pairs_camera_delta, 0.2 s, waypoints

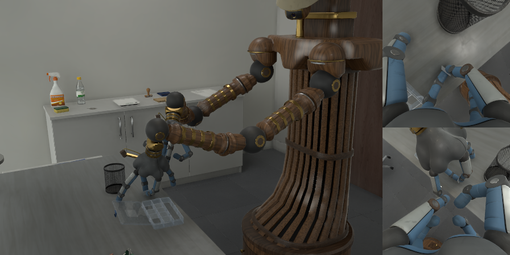R -99 138 1606, -11 88 -45, -32 40 86, 15, tips 0 0 179, 35 0 132, 0 34 132, -35 0 132. L -167 240 1554, -18 82 54, -54 -54 65, 0, tips 0 10 178, 116 0 177, -1 -8 176, -116 0 177. Camera 667, -3 -96 -27

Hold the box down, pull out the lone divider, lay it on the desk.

R: position x=+0 y=+0 z=+0 grip=-1 thumb thumb_x=+0 thumb_y=+1 thumb_z=-1 index index_x=+0 index_y=+0 index_z=+0 middle middle_x=+0 middle_y=+0 middle_z=+0 ring ring_x=+0 ring_y=+0 ring_z=+0 | L: position x=+1 y=+0 z=-2 grip=+1 thumb thumb_x=+0 thumb_y=+1 thumb_z=-1 index index_x=+0 index_y=+0 index_z=+0 middle middle_x=+0 middle_y=-2 middle_z=-1 ring ring_x=+0 ring_y=+0 ring_z=+0
